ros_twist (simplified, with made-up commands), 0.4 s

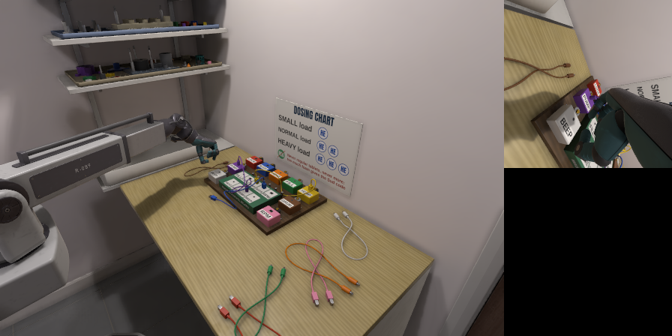R 754 152 109, -3 -46 -89, 100 3 -5, 8, tips 17 29 104, 18 67 106, 7 36 87, -8 31 78, -18 32 70. Base. Camera 127 -765 693, 60 63 -49, 71 -70 -3

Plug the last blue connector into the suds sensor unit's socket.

twist: {linear: {x: -0.052, y: -0.081, z: -0.021}, angular: {x: 0.59, y: -0.08, z: -0.14}}
gripper: {position: 0.008}
thumb: {thumb_x: 0.000, thumb_y: 0.000, thumb_z: 0.000}
index: {index_x: 0.000, index_y: 0.000, index_z: 0.000}
middle: {middle_x: 0.000, middle_y: 0.000, middle_z: 0.000}
ring: {ring_x: 0.000, ring_y: 0.000, ring_z: 0.000}
little: {little_x: 0.000, little_y: 0.000, little_z: 0.000}
cmd_vel: {linear: {x: 0.000, y: 0.000}, angular: {z: 0.000}}
